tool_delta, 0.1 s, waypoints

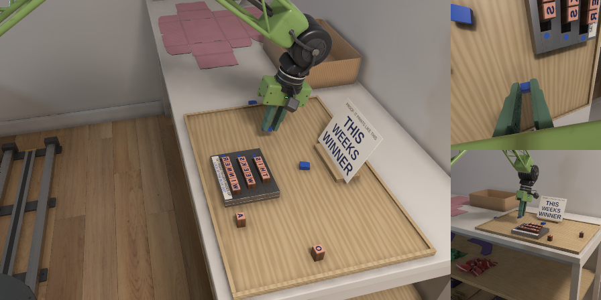R 104 602 777, -26 96 -3, -93 -26 -27, 16. Camera 651, 0 65 76, 100 1 0

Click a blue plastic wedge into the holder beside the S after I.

R518517502499528506493
